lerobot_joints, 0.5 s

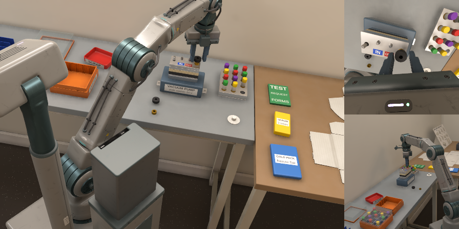R joints 94 28 11 61 -5 92 -48, 80 -555 151, 0 1 -100, -60 -80 0, 34. Torso joints 306. Base. Camera -530 353 931, 43 -56 -70, -73 -67 9
{"j1.pos": 94.2, "j2.pos": 27.6, "j3.pos": 10.8, "j4.pos": 61.1, "j5.pos": -5.2, "j6.pos": 92.1, "j7.pos": -47.7, "grip.pos": 31, "t1.pos": 306.1, "forward.pos": 0.0, "left.pos": 0.0, "turn_left.pos": 0.0}

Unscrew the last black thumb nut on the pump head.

{"j1.pos": 87.2, "j2.pos": 27.1, "j3.pos": -1.0, "j4.pos": 61.6, "j5.pos": 0.0, "j6.pos": 91.6, "j7.pos": 17.9, "grip.pos": 31, "t1.pos": 306.5, "forward.pos": 0.0, "left.pos": 0.0, "turn_left.pos": 0.0}
